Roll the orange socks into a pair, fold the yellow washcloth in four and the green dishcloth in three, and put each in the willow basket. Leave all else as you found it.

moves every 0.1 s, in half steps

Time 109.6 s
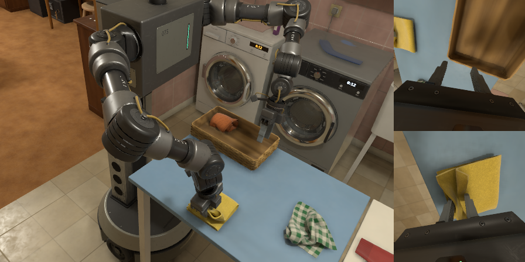C538 R526723417512598517560479577024e471618388 L578697484481594471559534573056e603601557

hold
hold
L498498499497500501500
hold
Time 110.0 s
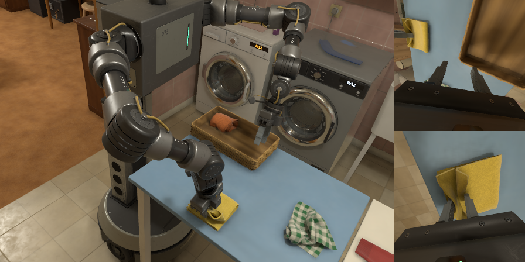C538 R526723417512598517560479577024e471618388 L575697480477590463557543570056e604604559

hold
R486492482 L483500481
R471478464497500501500 L466500457
R466452457487500509500 L448500437
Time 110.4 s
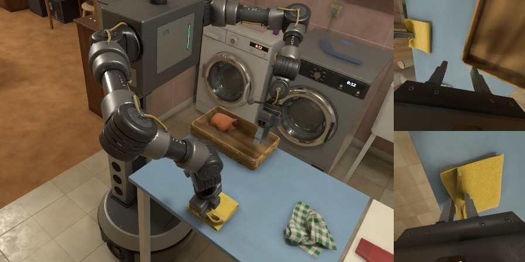C538 R524721415512598516560480578024e468616386 L573697477477590463557544570056e603605556

R475432465479504516506 L444500428
R493428477481526517500 L444502428
R508442484489552513500 L448506433
R518456482497570507500 L448512433e462510426
